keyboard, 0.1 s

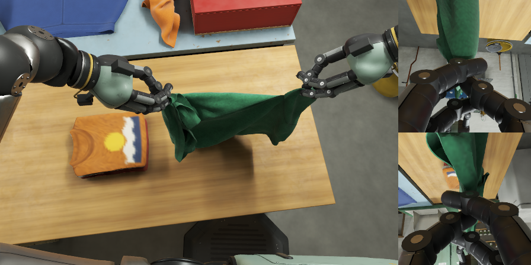R 232 512 267, -67 74 -8, 11 -1 -99, 0, tips 0 4 141, 23 -12 140, 0 15 152, -23 -13 140. L -71 509 235, 67 74 8, -11 0 99, 0, tips 0 4 143, 23 12 140, 0 -10 150, -23 11 140. Base. Camera 913, 1 95 30, 100 -1 0

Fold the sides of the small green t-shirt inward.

R> d1 r7 s1 j1 L> r6 s1 l1
